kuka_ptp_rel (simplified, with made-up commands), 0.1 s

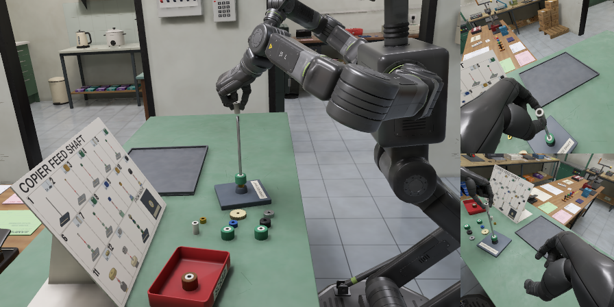R joints 137 71 -99 117 119 -67 35, 376 -194 337, -17 39 -91, 92 40 0, 26, tips 15 18 124, 15 75 125, 6 44 74, -10 40 66, -21 39 59. L joints 112 59 -85 119 88 -63 66, 453 131 269, -5 -42 -91, -99 13 0, 3, tips 15 -34 124, 16 -59 125, 7 -45 63, -10 -42 56, -22 -41 51. Torso joints 251. Base. Camera 364 1199 540, 10 -93 -35, -99 -8 -6

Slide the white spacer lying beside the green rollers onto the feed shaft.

R: GRIP(26.3)
L: PTP_REL {A1 -0.24, A2 0.11, A3 -0.10, A4 0.20, A5 -0.29, A6 0.20, A7 0.09}
L: GRIP(0.4)
